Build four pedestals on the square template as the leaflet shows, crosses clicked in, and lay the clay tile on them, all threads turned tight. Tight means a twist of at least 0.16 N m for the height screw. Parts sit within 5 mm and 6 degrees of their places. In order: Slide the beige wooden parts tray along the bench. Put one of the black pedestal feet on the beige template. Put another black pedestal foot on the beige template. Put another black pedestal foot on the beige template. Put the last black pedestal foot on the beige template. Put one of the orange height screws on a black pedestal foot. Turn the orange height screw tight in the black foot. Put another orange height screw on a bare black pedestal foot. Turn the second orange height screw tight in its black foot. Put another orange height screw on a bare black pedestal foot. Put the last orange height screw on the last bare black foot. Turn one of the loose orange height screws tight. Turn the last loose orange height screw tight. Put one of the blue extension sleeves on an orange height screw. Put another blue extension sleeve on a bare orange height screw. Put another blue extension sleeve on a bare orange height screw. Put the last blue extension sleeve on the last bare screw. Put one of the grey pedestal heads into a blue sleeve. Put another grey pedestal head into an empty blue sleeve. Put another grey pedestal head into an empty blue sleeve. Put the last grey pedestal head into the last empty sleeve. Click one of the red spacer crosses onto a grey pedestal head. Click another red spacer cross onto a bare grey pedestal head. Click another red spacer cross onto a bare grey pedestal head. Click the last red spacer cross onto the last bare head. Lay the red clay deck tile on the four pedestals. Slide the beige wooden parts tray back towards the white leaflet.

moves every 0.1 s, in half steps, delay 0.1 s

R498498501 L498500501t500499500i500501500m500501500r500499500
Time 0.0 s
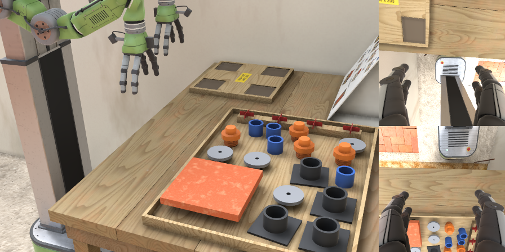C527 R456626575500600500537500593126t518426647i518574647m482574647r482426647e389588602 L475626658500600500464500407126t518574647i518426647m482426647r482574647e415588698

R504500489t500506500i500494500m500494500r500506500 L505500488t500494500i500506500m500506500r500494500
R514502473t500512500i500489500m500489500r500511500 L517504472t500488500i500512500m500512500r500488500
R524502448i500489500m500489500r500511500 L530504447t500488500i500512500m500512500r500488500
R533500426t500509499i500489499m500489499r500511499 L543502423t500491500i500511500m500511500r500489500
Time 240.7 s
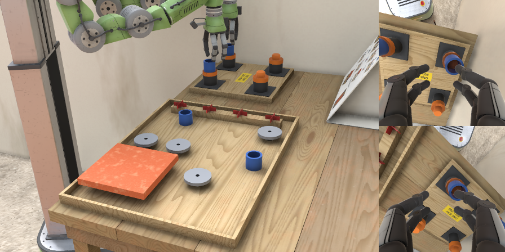C527 R518639664500600499473501596049t519467647i518532647m482533646r482467646e450596633 L535640712500600500527500596050t519533646i518467646m482467646r482533646e459594710

R547498377500528500500 L497498399500528500500
R540496373499528498500 L492498397500528500500
R533498372499530498500 L490498398500530500500
R526498371499530498500 L486500398500530500500
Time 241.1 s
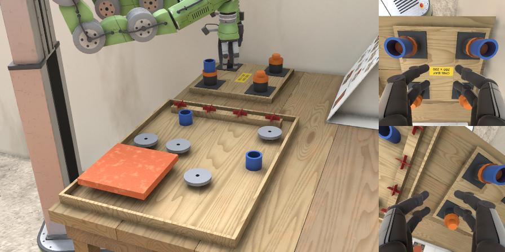C527 R528639638500600500493500600049t519467647i518532647m482533646r482467646e454596623 L535640691500600501546499589050t519533646i518467646m482467646r482533646e459593701

R519498370499528498500 L483498397500528500500
R514498369500528500500 L478500400500528500500
R506498368498530501500 L474498401498530501500
R500498369497530499500 L470500401498530501500
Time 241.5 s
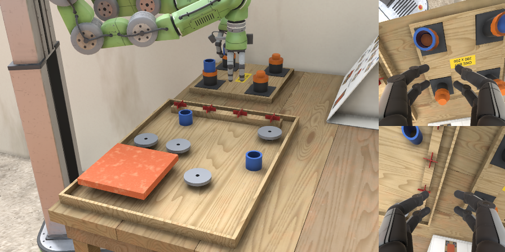C527 R532639611500600501514499599049t519467647i518532647m482533646r482467646e457596611 L531640669500600501564499577050t519533646i518467646m482467646r482533646e458593692

R491498368497528499500 L466498403497528499500
R485498369499528498500 L462498405499528498500
R479496370500528500500 L459498407500530500500
R471496372498530501500 L454498407500530500500
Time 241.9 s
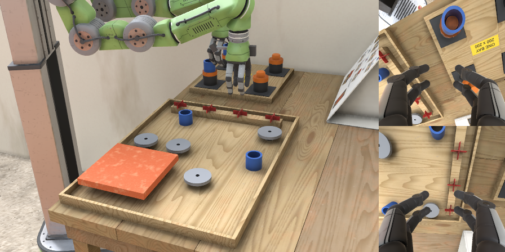C527 R531639583500600500534500594049t519467647i518532647m482533646r482467646e457596599 L524640649501600501578499562050t519533646i518467646m482467646r482533646e456593683

R464498373497530499500 L452500410498528501500
R458498374497528499500 L448500412498528501500
R451498377500528500500 L444498414498528501500
R444496381500530500500 L439498416498530501500
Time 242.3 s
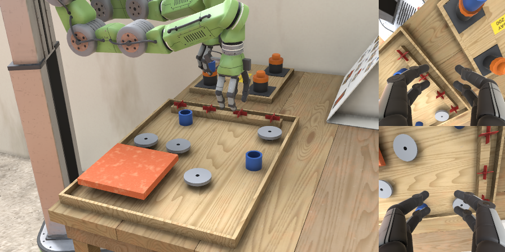C527 R523639556500600500553500585049t519467647i518532647m482533646r482467646e455596587 L514640629500600501590499544050t519533646i518467646m482467646r482533646e452592674

R438496383497530499500 L435500418500530500500
R433496386497528499500 L433500422500528500500
R426498389498528501500 L432502424498528501500
R423498397498528501500 L432514429498528501500
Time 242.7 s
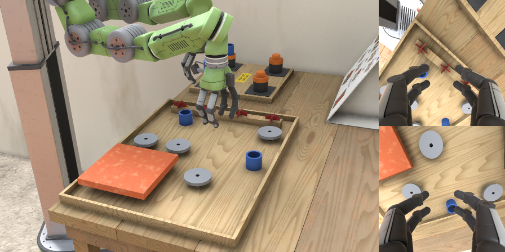C527 R510639531501600500570499572049t519467647i518532647m482533646r482467646e450596576 L501640612500600501597499525050t519533646i518467646m482467646r482533646e447592665

R428498413498524501500 L437530440498524501500
R441496433498518501500 L447550455500518500500
R457496457500514500500 L464556471500514500500
R477498480 L480550487
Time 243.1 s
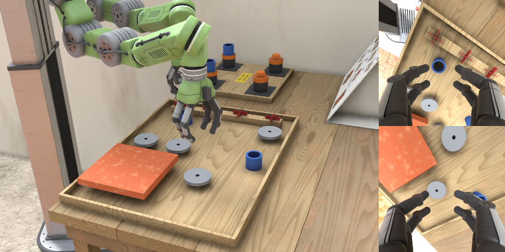C527 R497639513500600500580500559049t519467647i518532647m482533646r482467646e444596567 L489648600500600502600500509050t519533646i518467646m482467646r482533646e441595659

L493534499497502499500
R499498503498500501500 L497516504
Re499476503 Le502482499
hold
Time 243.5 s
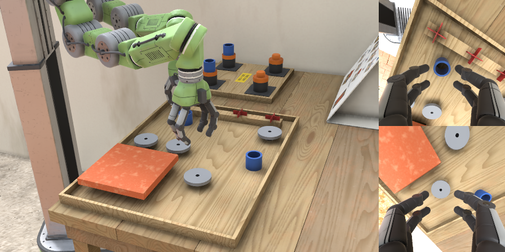C527 R495639512500600500582500558049t519467647i518532647m482533646r482467646e443596566 L488654599500600501600500507050t519533646i518467646m482467646r482533646e440599659

hold
hold
hold
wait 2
R497496504
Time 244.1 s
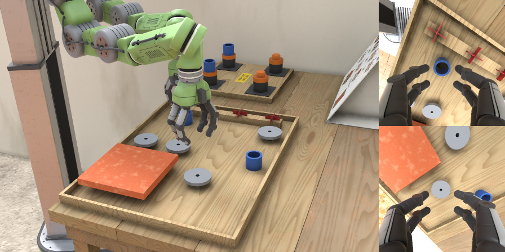C527 R495639512500600500582500558049t519467647i518532647m482533646r482467646e443593567 L488654598500600501600500507050t519533646i518467646m482467646r482533646e440598659

R496496506 L498498505
R496496506
L498498505
hold
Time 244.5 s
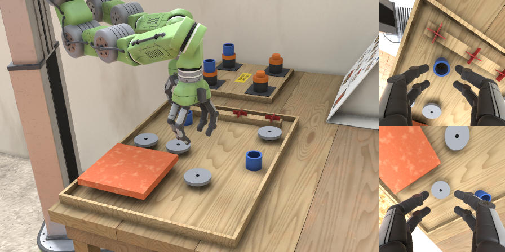C527 R495639512500600500582500558049t519467647i518532647m482533646r482467646e442593567 L488654599500600500600499507050t519533646i518467646m482467646r482533646e440598659

L497498504
hold
L496510502
L496532502
L496546502
L496548502
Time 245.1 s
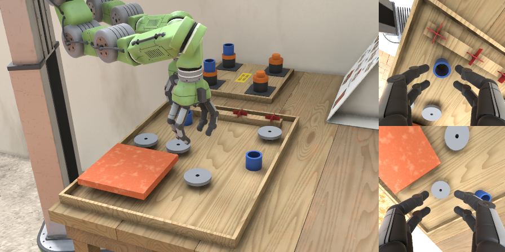C527 R495639512500600500582500558049t519467647i518532647m482533646r482467646e443593567 L488657599500600501600500507050t519533646i518467646m482467646r482533646e439600659

L498540501t500495500i500504500m500504500r500496500
L497532504
L497520504i500504500m500504500r500496500
L497510504t500495500i500504500m500504500r500496500
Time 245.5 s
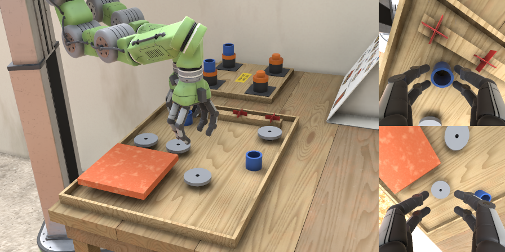C527 R495639512500600500582500558049t519467647i518532647m482533646r482467646e443593567 L488666599500600501600500507044t519530646i518469646m482470646r482530646e439603660

Lt500495500i500504500m500504500r500496500
Li500504500m500504500r500496500
Lt500495500i500504500m500504500r500496500
Lt500495500i500504500m500504500r500496500
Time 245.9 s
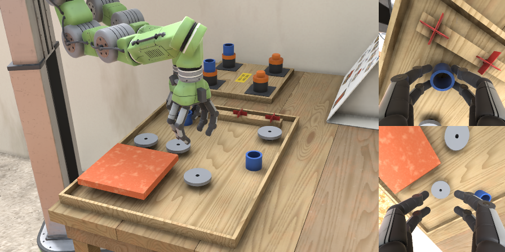C527 R495639512500600500582500558049t519467647i518532647m482533646r482467646e443593567 L488668599500600501600500507034t519524646i518474646m482474646r482526646e439604660

Li500504500m500504500r500496500
R497490504 L498486501t500501500i500504500m500499500r500496500
R497476504 L498468501i500504500r500501500
R497474504 L498440501t499496499i500503499m500505499r500496499
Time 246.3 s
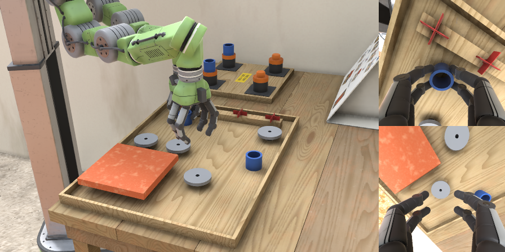C527 R495638512500600500582500558049t519467647i518532647m482533646r482467646e442593567 L488667599500600501600500507028t519521647i518477646m482475647r482523647e439604660

R498484501 L497418504t499489497i500513496m500515496r500486496
R505494497500492500500 L496402502t500482494i500521492m500524492r500477492
R518498491500480500500 L496398502t500482493i500524490m500525490r500475490
R535498481500464500500 L498408501
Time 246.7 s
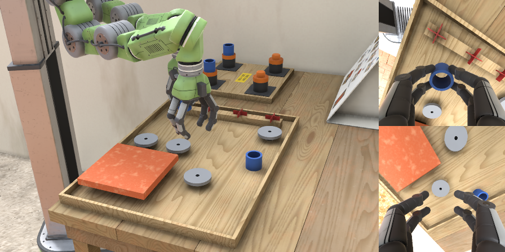C527 R496635512500600500581500559049t519467647i518532647m482533646r482467646e443591566 L488652599501600500600499507023t519519646i518480646m482477646r482521646e439598659

R552498470500450500500 L499428503
R555496471499446498500 L499454503t499485494
R545496478499454498500 L499478503
R528496489497470499500
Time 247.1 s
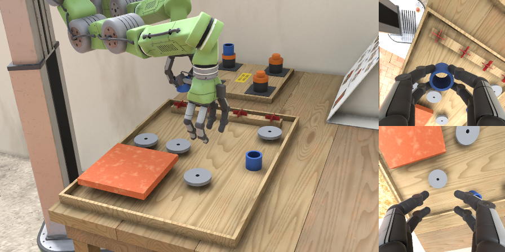C527 R505635506500600501558500581049t519467647i518532647m482533646r482467646e451584560 L488636599501600500600499507022t519518646i518480646m482478646r482521646e440589659

R512496497
hold
R496496502499500498500 L496498502
hold
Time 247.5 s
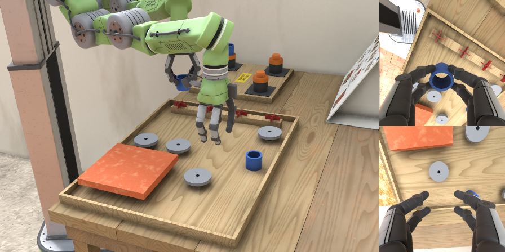C527 R509635504500600500547500588049t519467647i518532647m482533646r482467646e454581558 L488636599500600500600500507022t519518646i518480646m482478646r482521646e440589658

hold
hold
R497498504 B500500501
B500498511
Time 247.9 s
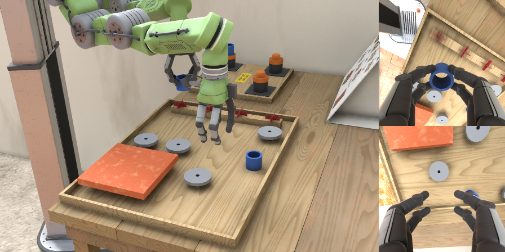C527 R509635504500600500547500588049t519467647i518532647m482533646r482467646e454581558 L488636599500600501600500507022t519518646i518480646m482478646r482521646e440589658

B501495529
B502492546
B502491553
B502491550
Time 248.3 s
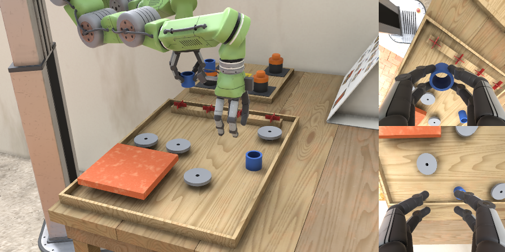C527 R523635515500600500539500592049t519467647i518532647m482533646r482467646e461581562 L493636607500600501599499516022t519518646i518480646m482478646r482521646e440589661

B503493536
B504496517
hold
hold
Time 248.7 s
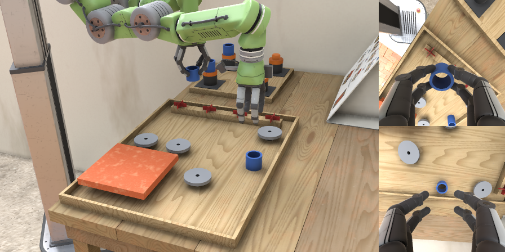C527 R534634526500600499531501595049t519467647i518532647m482533646r482467646e472581569 L496635616501600500597499524022t519518646i518480646m482478646r482521646e440589664

hold
hold
hold
hold
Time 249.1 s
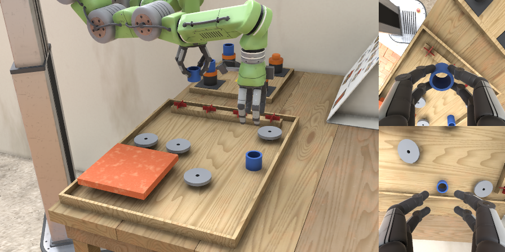C527 R534634526500600500531500595049t519467647i518532647m482533646r482467646e472581568 L497635615501600500597499524022t519518646i518480646m482478646r482521646e441588664

R507508496
R511518495
R515530495
R513544496
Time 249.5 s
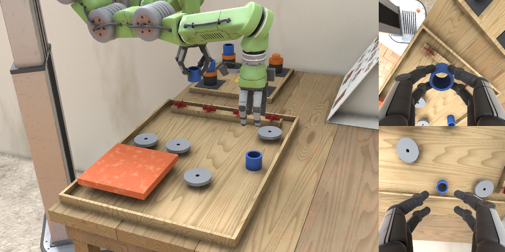C527 R535636526500600500531500595049t519467647i518532647m482533646r482467646e473581568 L497635615501600500597499524022t519518646i518480646m482478646r482521646e442588664

R509558496
R505566496
R505562496
R505552496
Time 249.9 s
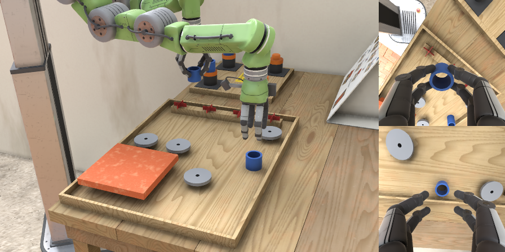C527 R536647526500600500531500595049t519467647i518532647m482533646r482467646e474585568 L497635615501600500597499524022t519518646i518480646m482478646r482521646e442588664

R507540496
R507524496
hold
hold
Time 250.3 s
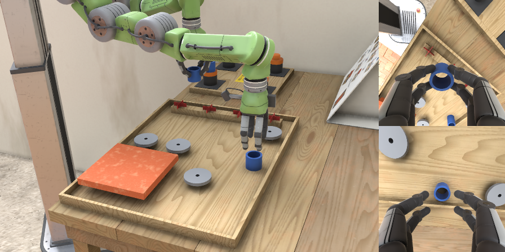C527 R536653526500600500531500595049t519467647i518532647m482533646r482467646e474589568 L497635615501600500597499524022t519518646i518480646m482478646r482521646e442588664

hold
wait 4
R504528498
R504552500500498500500
R504562500
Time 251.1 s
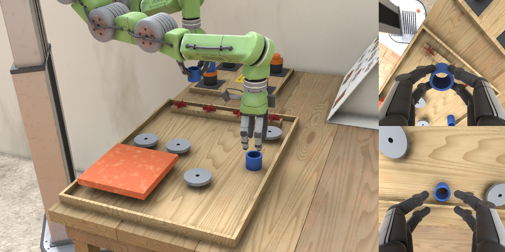C527 R536654526500600500531500595049t519467647i518532647m482533646r482467646e473590568 L497635615501600500597499524022t519518646i518480646m482478646r482521646e442588664

R507554496t500504500i500497500m500498501r500502501
R507546496t500506500i500494500m500496501r500504501
R507536496
R507522496t500506500i500494500m500495500r500505500
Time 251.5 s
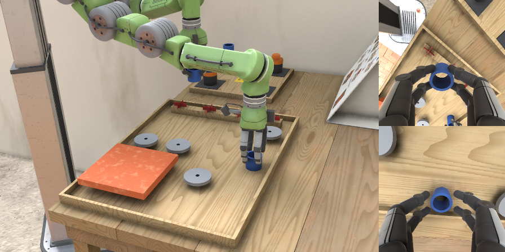C527 R536665526500600500530500595044t519470647i518530647m482532647r482468647e474593568 L497635615501600500597499524022t519518646i518480646m482478646r482521646e442588664

R505512496t500506500i500494500m500494500r500506500
Rt500506500i500494500m500494500r500506500
Rt500506500i500494500m500494500r500506500
Rt500506500i500494500m500494500r500506500
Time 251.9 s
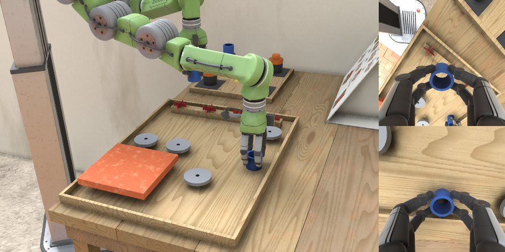C527 R536667526501600499530500595030t519477647i518523647m482526647r482475647e474594568 L497635615501600500597499524022t519518646i518480646m482478646r482521646e442588664

Rt500501500i500499500m500499500r500502500
Rt500507497i500490496m500489496r500510496
Rt500513494i500480492m500480492r500519492
R507494496t500516493i500477490m500477491r500522491
